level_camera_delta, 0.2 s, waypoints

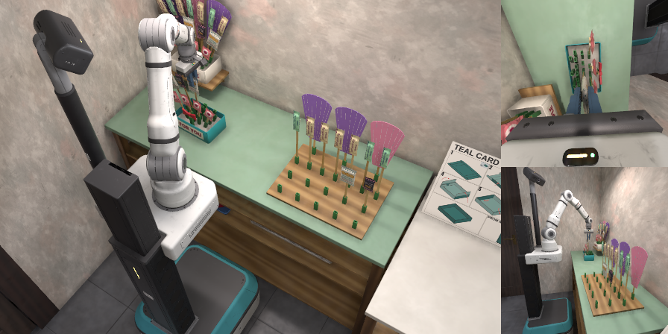R -302 1301 1497, 1 100 0, -60 1 -80, 12. Base. Camera 1566, -4 78 63, 100 5 0

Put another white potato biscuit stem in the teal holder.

R500506500500500500497 B500500500
